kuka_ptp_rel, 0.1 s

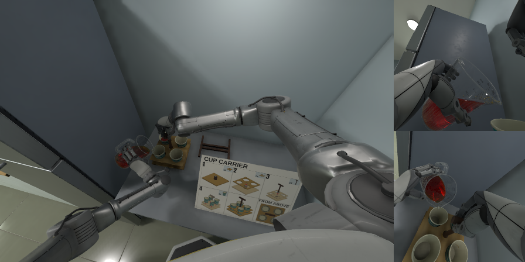R joints 60 37 -81 94 44 -42 38, 667 -17 197, 0 0 -100, 69 72 0, 7, tips 16 36 135, 25 56 135, 6 63 136, -12 63 132. L joints 31 16 -73 69 110 100 -36, 659 152 143, 96 16 -21, -9 -53 -84, 104, tips 9 10 133, 24 -113 133, 6 -111 136, -12 -111 132. Torso joints 930. Base. Head -17 49. Camera 133 -23 825, 63 -19 -75, -29 -96 0

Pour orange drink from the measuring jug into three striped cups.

R: GRIP(0.0)
R: SET_thumb({thumb_x 0.0, thumb_y 1.0, thumb_z 0.0})
L: PTP_REL {A1 0.10, A2 0.13, A3 -0.28, A4 0.19, A5 -0.36, A6 0.10, A7 -1.05}
L: GRIP(90.4)
